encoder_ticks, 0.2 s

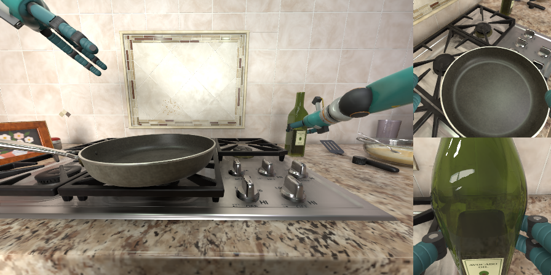R joints 90 62 -99 63 -146 14 -10, 775 -382 114, 91 1 -41, 2 -100 1, 52, tips 0 -35 145, 12 34 146, -12 34 146. L joints 89 88 -60 93 -50 60 -123, 536 251 303, 42 -65 -63, -84 -54 0, 126, tips 0 76 145, 12 -74 147, -12 -74 147. Torso joints 483. Base. Head 0 10. Camera 201 0 185, 98 0 -18, 0 -100 0
3072,2754,919,2770,387,2209,1931,52,0,-35,145,12,34,146,-12,34,146,3064,3048,1368,3104,1477,2729,654,126,0,76,145,12,-74,147,-12,-74,147,483,0,0,2048,2047,2166

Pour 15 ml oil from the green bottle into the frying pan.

3123,2771,878,2792,442,2212,1905,37,0,-10,138,12,15,142,-12,14,142,3062,3051,1368,3106,1479,2728,653,126,0,76,145,12,-74,147,-12,-74,147,483,0,0,2048,2047,2166
